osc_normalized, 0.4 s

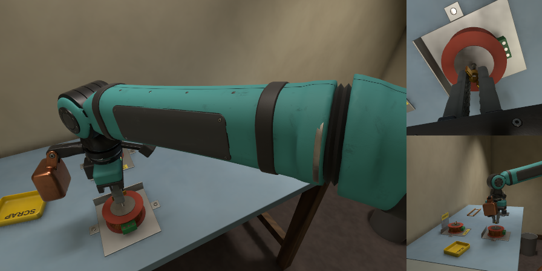R 543 275 86, 0 0 -100, -98 20 0, 12. Camera 146 277 506, 71 -40 -58, -49 -87 0

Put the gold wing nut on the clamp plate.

[-0.002, 0.000, -0.047, 0.000, 0.000, 0.000, 0.87]
